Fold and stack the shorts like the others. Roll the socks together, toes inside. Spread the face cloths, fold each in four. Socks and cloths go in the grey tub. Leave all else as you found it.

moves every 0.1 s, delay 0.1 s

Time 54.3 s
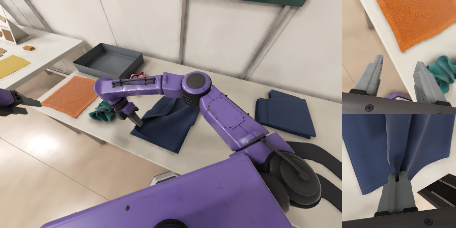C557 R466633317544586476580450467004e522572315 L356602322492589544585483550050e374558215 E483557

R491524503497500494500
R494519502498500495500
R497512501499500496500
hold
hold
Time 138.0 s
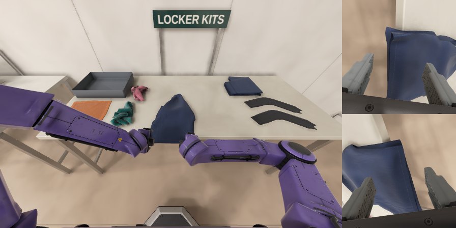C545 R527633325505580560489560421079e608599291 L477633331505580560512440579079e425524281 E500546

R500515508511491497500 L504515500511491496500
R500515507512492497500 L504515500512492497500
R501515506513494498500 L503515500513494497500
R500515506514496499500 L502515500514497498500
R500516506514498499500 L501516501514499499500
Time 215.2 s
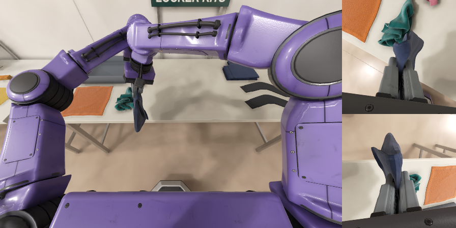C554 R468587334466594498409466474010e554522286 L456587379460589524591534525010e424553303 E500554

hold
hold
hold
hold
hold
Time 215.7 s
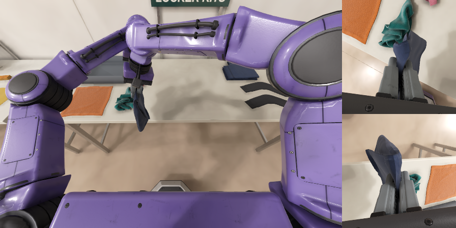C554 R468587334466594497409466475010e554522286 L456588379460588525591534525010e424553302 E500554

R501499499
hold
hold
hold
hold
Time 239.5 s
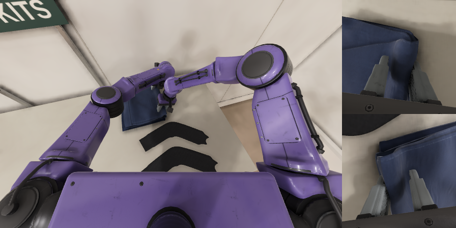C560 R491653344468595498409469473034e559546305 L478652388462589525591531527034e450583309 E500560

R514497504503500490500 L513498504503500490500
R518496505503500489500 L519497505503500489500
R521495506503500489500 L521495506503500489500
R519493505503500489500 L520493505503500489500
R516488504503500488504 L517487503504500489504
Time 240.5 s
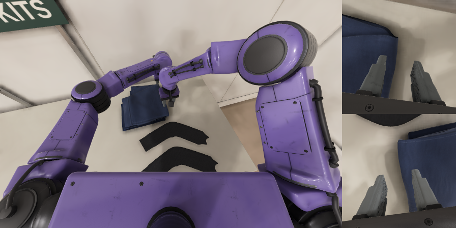C560 R502637346496600507404499471042e552530296 L489636388489594532596501529041e438577310 E500560

R511480498499495498500 L496472483498500498500
R512484498499494499500 L490476481497500499500
R513485498499494499500 L485477479496500499504
R514486497499494499503 L480478475e470490494
R515487496499494499504e508494498 L476478473496500499500e466491491
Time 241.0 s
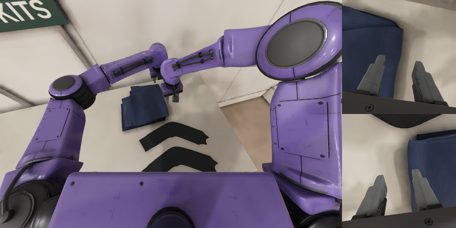C560 R507629345498600506407500463045e556526293 L485626379492595530596499528045e427570308 E500560

R516487497499494500500e517492496 L472479472e463491488
R517488497499494500500e519492495 L468480471496500500500e462489486
R518488497500494500500e521493496 L465480470496500500500e460489482
R518489497500495499500 L462481468496500500504e460490480
R519489497500495499503 L459482467496500500500
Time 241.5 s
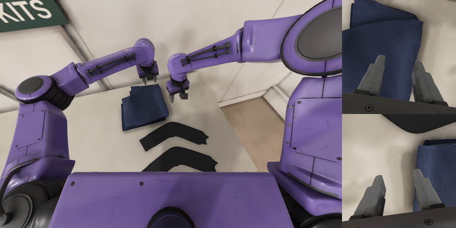C560 R514624344498600505410500456046e564522291 L473617367493596526596500528045e410567301 E500560

R519491496499494499500 L457483466496500499505
R519491497499494499500 L455484466
R520492497499494500500 L454485466496500499500
R520492497499494500500 L453485466496500500500e462497464
R520492497499494500503 L452486466496500500500e464500462
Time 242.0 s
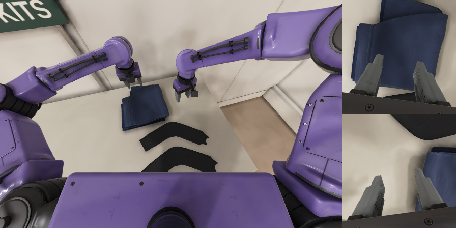C560 R522621342498600504414500448049e571520289 L455610354494597522596499528050e393563288 E500560

R520493497499494499500 L452487466496500500503e466502460
R519493497499494499500 L452488466496500500504
R519494497499494499500 L451489467496500500500
R518494497499495499503 L452490468496500500500
R518495498499495499500 L453490469496500500500
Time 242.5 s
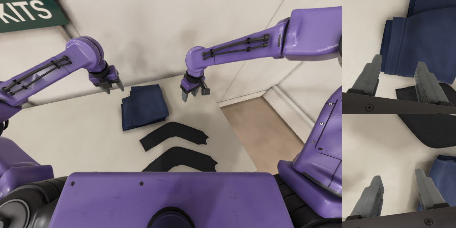C560 R530618341499600502419500441055e578519287 L435606340495598518596499528054e380564271 E500560

R517496498499495499500 L455491470496500500500
R516496498499494500500 L457492472496500499503
R515497498500494500500 L458493473
R515497498500494500500 L460494475496500499500
R514498498499494499504 L463495477
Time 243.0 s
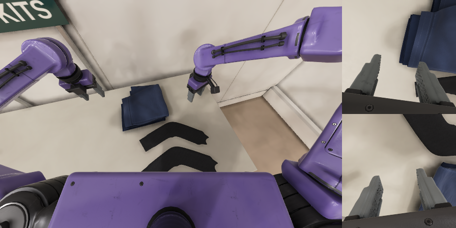C560 R537617341499600502424500435055e584518285 L418602329497599514596499528057e374567253 E500560

R512498499499494499500 L467496479496500500500
R510498499499494499503 L470497482496500500503
R509499500499494499500 L474498485
R508499499499495499500 L478499487497500500500
R505500500500496500500 L486499491
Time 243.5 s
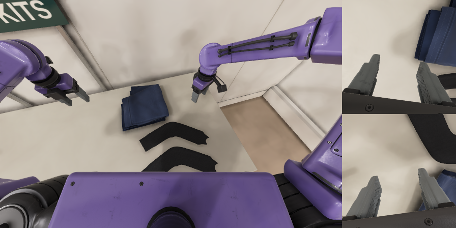C560 R541616340500600500430500429060e587519284 L406601321497599510596500528060e372569243 E500560

R503500500500498500500
R501500500 L497500499499500500500
L499500500
hold
hold
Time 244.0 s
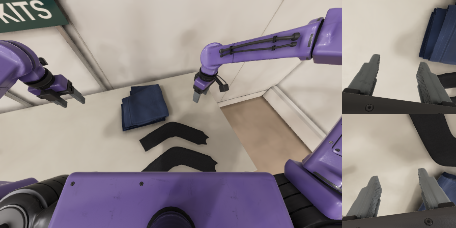C560 R541616340500600500431500427060e588519284 L404601320497600509596500528060e372570242 E500560

hold
L502502502499495498500
L502504504498491497500
L503507506498487496500
L503508506497486496500
L504510507498486495500
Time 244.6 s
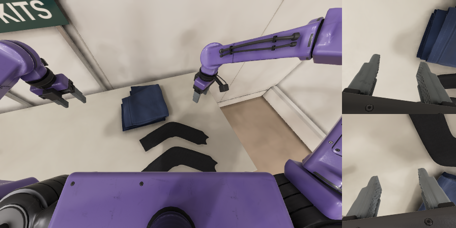C560 R541616340500600500431500427060e588519284 L404602321500600507593498537060e372569244 E500560

L504510507497486495503
L504511509498486495500
L505512510498486495500
L505513510498486495500
L505514511498486496500
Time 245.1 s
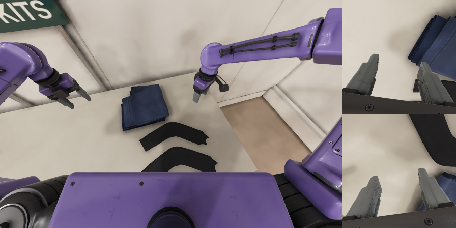C560 R541616340500600500431500427060e588519284 L406607325506600504583493556063e372569247 E500560

L505515511497486496500
L506516512497486495500
L506516512498486495500
L507516513498486495500
L506516513498486496500
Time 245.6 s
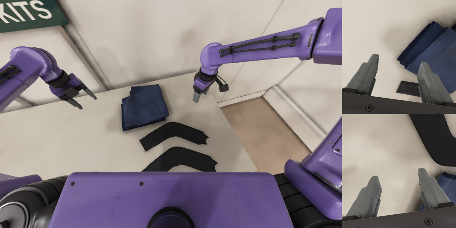C560 R541616340500600500431500427060e588519284 L408613330512599501569490571063e373569251 E500560

L507517513498486495503
L506517513498486495500
L507517513498486495500
L507517513498486496500e502504511
L507517514498486496500e502505511
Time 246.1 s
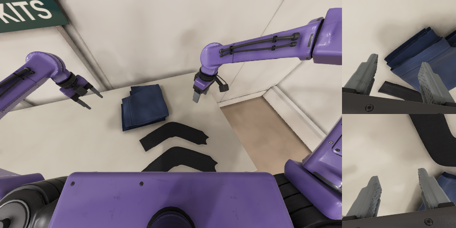C560 R541616340500600500431500427060e588519284 L411620335519598501553489584066e374569255 E500560

L507517514498486495500
L506517514498486495500
L507517513498486495500
L506517513498486495500
L506517513498486495500
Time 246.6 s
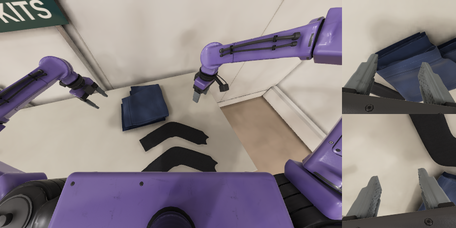C560 R541616340500600500431500427060e588519284 L414627341525597502534489593066e375570260 E500560

L506516513497486496500
L506515512497486496500
L506515511498486496503
L505514511498486495500
L505513510498486495500
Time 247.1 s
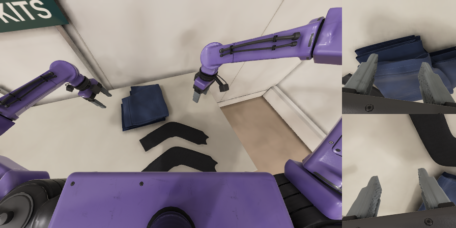C560 R541616340500600500431500427060e588519284 L416634346530595504514492599069e377572264 E500560

L505512510498486495500
L505512509498486495500
L504511508498486495500
L504510507498486495500
L503508507498486496500
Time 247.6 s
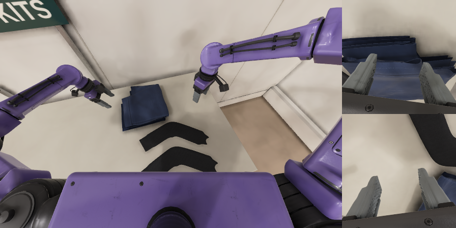C560 R541616340500600500431500427060e588519284 L418639350536593507494495600069e377573266 E500560

L503507506497486496500
L502506505497486496500
L502505504497486495500
hold
hold
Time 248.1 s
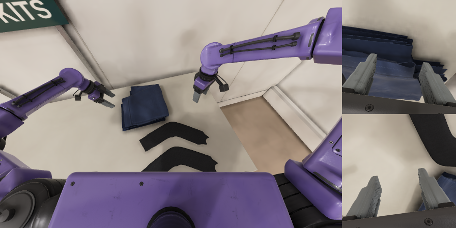C560 R541616340500600500431500427060e588519284 L419642352540591511474500597069e378573266 E500560

L501500500500498499500
hold
hold
hold
L510501503499500505483
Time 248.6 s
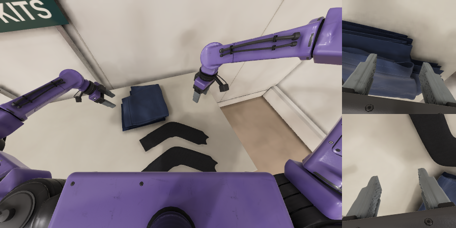C560 R541616340500600500431500427060e588519284 L419642352541590512471501596069e378573266 E500560

L520503507498500509464e509501518
L531505512497501513500e515502529
L535508514497500514485e519501534
L531509512496500514500
L524511509497500512500
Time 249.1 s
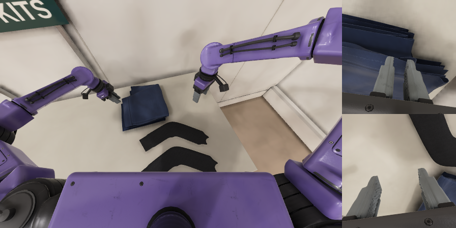C560 R541616340500600500431500427060e588519284 L429644356528596509471500596018e383573276 E500560

L514513505498500509500
L508515502499500506500
L503518501499500504500
L502519501499500503500
L501520501499500503500
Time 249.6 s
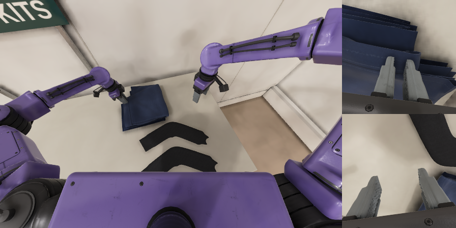C560 R541616340500600500431500427060e588519284 L434651358517598505471500596018e388574283 E500560

L501518500499500503500
L501514500499500503500
L501509500500500503500
L500508500
hold
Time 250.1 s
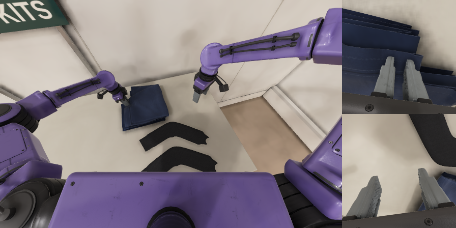C560 R541616340500600500431500427060e588519284 L434656358513599504471500596018e390575286 E500560

hold
hold
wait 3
L499498501500500499500
L499493500501500497500
L499487500501500496500
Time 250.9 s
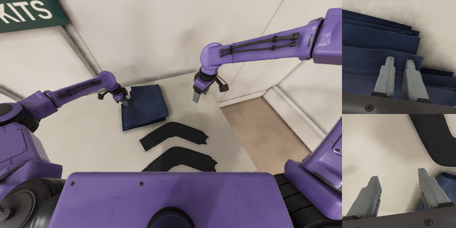C560 R541616340500600500431500427060e588519284 L434655358515599505472500596018e389575285 E500560

L499482500501500496500
L498479500501500496500
L497478498501500496514e492497490
L491479495502500494500
L484480492502500493526
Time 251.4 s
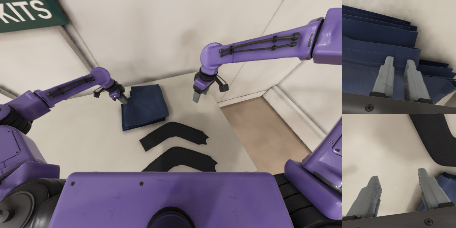C560 R541616340500600500431500427060e588519284 L433647357520598506471500596032e386573281 E500560

L474482486503500491500
L467482482503500490514
L466485480503500490500
L470488482502500490500
L480492488
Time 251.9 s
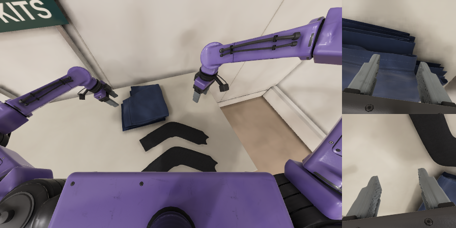C560 R541616340500600500431500427060e588519284 L421640351533594511471499596060e378572267 E500560

hold
L497499499500500499500
hold
hold
hold
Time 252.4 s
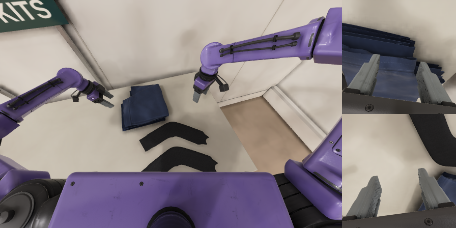C560 R541616340500600500431500427060e588519284 L419639349536593511471500596060e377572264 E500560

B500500502
B499500508
B497500517
B494500527
R498499499 L498500498 B493500537
B491500546
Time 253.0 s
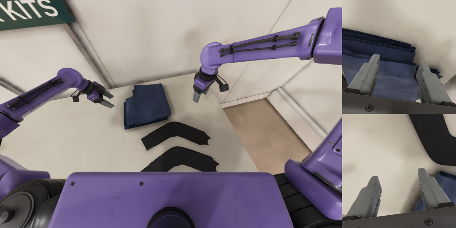C560 R541616340500600500431500427060e587519284 L419639349536593511471500596060e376572261 E500560

B490500553
B488499560
L500499499 B487499567
B486499573
R499499499 B485499577
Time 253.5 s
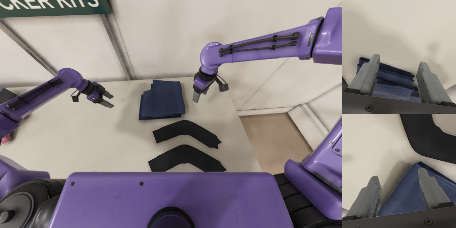C560 R541616340500600500431500427060e588519284 L418639349536593511471500596060e376572263 E500560

L499500499 B484499582
B483499585
B483499587
L500499499 B483499588
R500500500 B483498589
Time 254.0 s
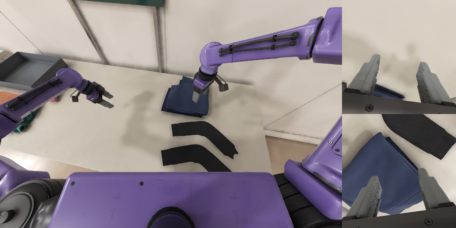C560 R541616340500600500431500427060e586519286 L418640349536593511471500596060e375572258 E500560

R500500500 B483498587
B484498584
B485499580
B485499577
B486499571
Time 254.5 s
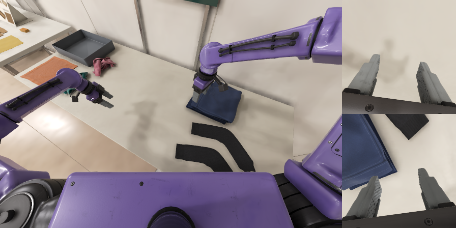C560 R541615340500600500431500427060e586519286 L418639349536593511471500596060e376572259 E500560

L501500500 B487499566
B489499558
R501500500 B490499551
R502500500 L501500501 B492499542
L502500501 B493499534
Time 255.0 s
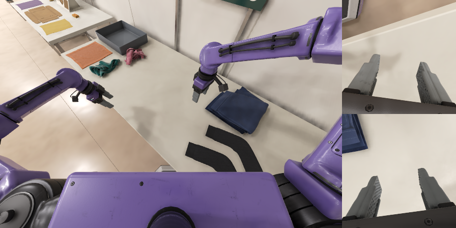C560 R541615340500600500431500427060e587519285 L418639349536593511471500596060e376572261 E500560

B495499524
B497499515
R502501500 L502500501 B498499506
B490499502
B476500500
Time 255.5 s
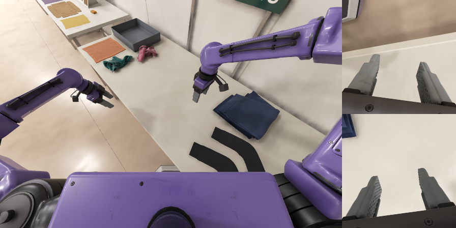C560 R541616340500600500431500427060e588519283 L419639349536593511471500596060e377572263 E500560

B460500498
B448500496
B441500498
R500498497 B441500498
B447500498
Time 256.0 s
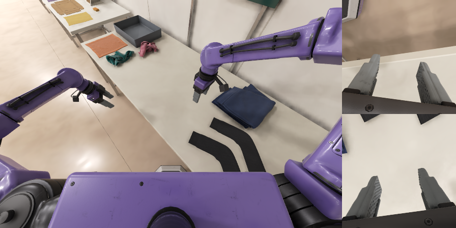C560 R541615340500600500431500427060e588519282 L419639350536593511471500596060e377572262 E500560

B458500498
B473500499
B489500498
B497500493
B499500484
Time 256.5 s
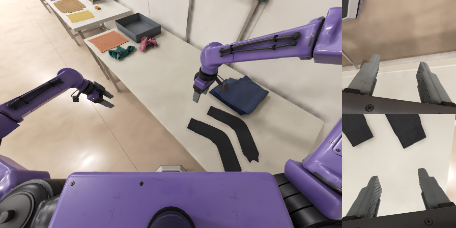C559 R541615341500600501431501427060e588519285 L419639350536593511471499596060e377572266 E500560

B497500473
R502499498 L501498499 B496500462
L502497498 B494500451
B493500441
L502500501500501500500 B491501432
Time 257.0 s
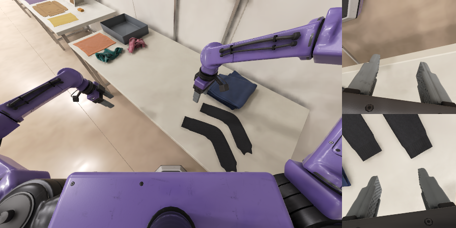C560 R542616340500600500431500427060e589519282 L419639350536593511471500596060e378572267 E500560

R501500500 B491501425
L501500500 B490501420
B490501417
R501500499 L501500500 B489501415
B489501414
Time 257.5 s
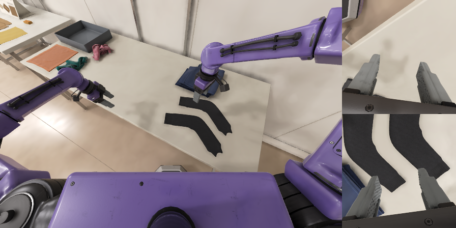C560 R542616340500600500431500427060e590519281 L419639349536593511472500596060e378572268 E500560

B490501415
B490501418
B491501423
B491501429
L499499499 B492501437
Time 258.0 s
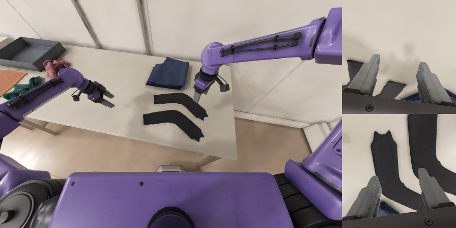C560 R542616340500600500431500427060e590519281 L419639350536593511472500596060e378572267 E500560

B493500446
R499499500 B494500455
B496500465
R498500500 L499500500 B497500476
L498500499 B499500489
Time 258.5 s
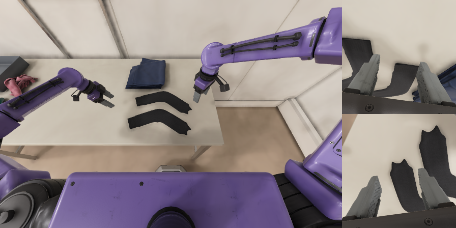C560 R542615340500600500431500427060e588519283 L419639350536593511472500596060e377572265 E500560

R498500501 L498500499500499500500
hold
hold
R500500500 L500500500
hold
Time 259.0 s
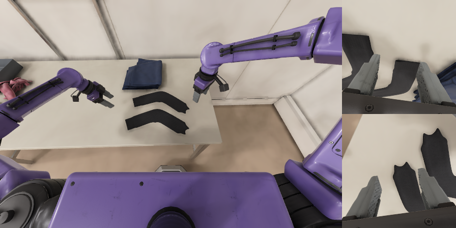C560 R541615340500600500431500427060e588519284 L419639349536593511471500596060e377572264 E500560

hold
hold
E501499
E507493
E513487
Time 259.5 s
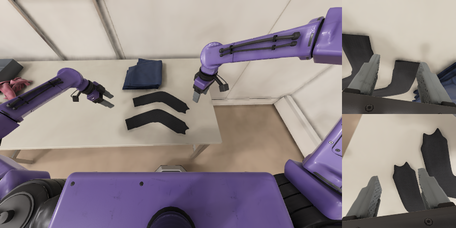C560 R542616340500600500431500427060e588519284 L419639349536593511471500596060e377572264 E500560

E513487
hold
hold
hold
hold
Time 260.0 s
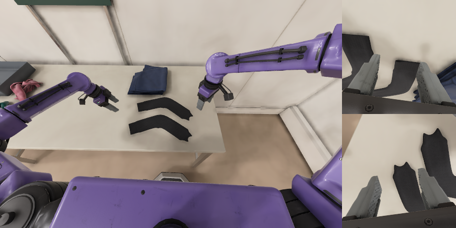C557 R547616337500600500428500431060e590520279 L425640353536593509476500597060e378573270 E503557

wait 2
R499500501500494500500 L502500501501505502500
R498501503500489500497 L504500502501510503497
R497503505500484500500 L506500503502514505500
R497504506500483500500 L507500504502516505500
R496505506500483500500 L508500504502516505500
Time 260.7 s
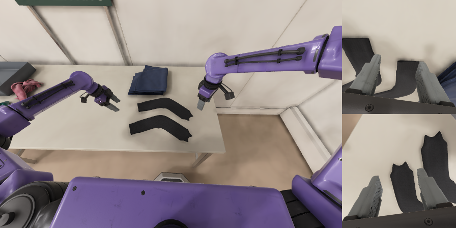C557 R546617339500600500439500421057e591522281 L426640353533594506489497599057e380573273 E503557

R496506506500483500500 L509501504502516505500
R496507506500483500500 L509501504502516505500
R495508506500483500497 L510501505502516505500
R495509507500483500500 L511501506502516505497
R494510508500483500500 L512502506502516505500
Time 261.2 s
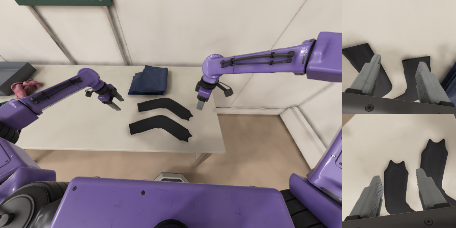C557 R544620342500600500462500408054e591525284 L431641356527596501515495599054e383572278 E503557

R494510508500483500500 L512502507502516505500
R494511508500483500500 L512503507502516505500
R494512508500483500500e502515511 L513502507502515505500
R493513508500482501497 L514503507502515505500
R493514509501482501500e501512508 L514503507502516505500e512503515
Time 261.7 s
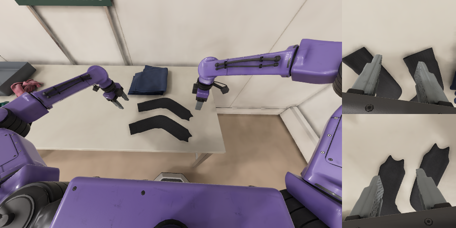C557 R541625345500600499486499401051e591531289 L436642359520598499537494593054e388572285 E503557

R493514509501483501500e498515511 L514503507502516505497e512504514
R493515508501483500500e497515511 L514503508502516505500
R493515508500483500500 L514503508502516505500
R493516508500483500500 L514504508502516505500
R493516508500483500497 L514504508502516505500
